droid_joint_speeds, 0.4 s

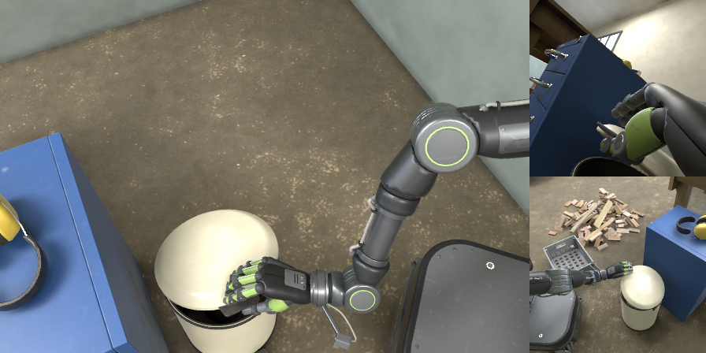R joints 84 -12 35 75 -8 75 -17, 542 183 452, 69 42 -59, 66 -3 75, 33, tips 16 26 114, 25 76 114, 6 74 114, -11 75 111, -28 76 98. Torso joints 395. Camera 408 420 1341, 18 -48 -86, -94 -34 0

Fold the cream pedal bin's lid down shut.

[-0.62, -0.04, 0.04, -0.65, -0.48, -0.22, -0.48, 0.61, 0.000, 0.000, 0.000, 0.000, 0.000, 0.000, 0.000, 0.000, 0.000, 0.000, -0.003, 0.000, 0.000, 0.012, -0.002, -0.004]
